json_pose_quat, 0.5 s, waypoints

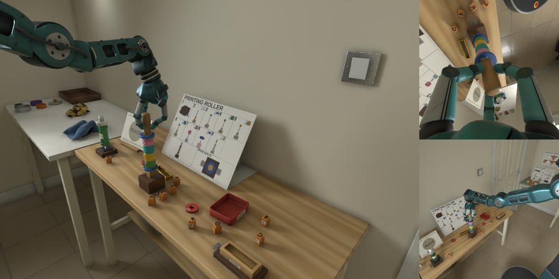R 578 294 1035, -20 17 -96, -83 49 26, 21, tips 0 -20 151, 16 9 150, -17 10 151. Base. Camera 348 -519 1351, 46 79 -41, 87 -50 2
{"arm": {"position": [0.578, 0.294, 1.035], "rotation": [0.043, 0.491, -0.861, -0.126], "gripper": 0.021, "thumb": [0.000, -0.020, 0.151], "index": [0.016, 0.009, 0.150], "middle": [-0.017, 0.010, 0.151]}, "base": [0.000, 0.000, 0.000]}

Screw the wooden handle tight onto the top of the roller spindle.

{"arm": {"position": [0.576, 0.294, 1.036], "rotation": [-0.027, -0.020, -0.987, -0.158], "gripper": 0.007, "thumb": [0.000, 0.001, 0.141], "index": [-0.008, -0.005, 0.134], "middle": [0.008, -0.005, 0.134]}}
